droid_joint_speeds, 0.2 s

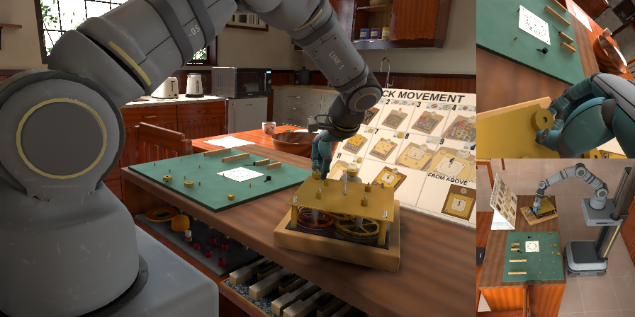R joints 8 45 7 78 40 44 -86, 597 70 98, 0 1 -100, 57 82 1, 9, tips 13 26 104, 18 55 106, 4 41 101. Torso joints 592. Base. Camera -28 -344 323, 65 71 -26, 74 -67 1

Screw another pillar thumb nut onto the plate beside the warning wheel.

[0.00, 0.00, 0.00, 0.00, 0.00, 0.00, 0.00, 0.84, 0.002, -0.013, 0.002, 0.003, 0.012, 0.001, 0.000, 0.016, 0.002, 0.000, 0.000, 0.000, 0.00]
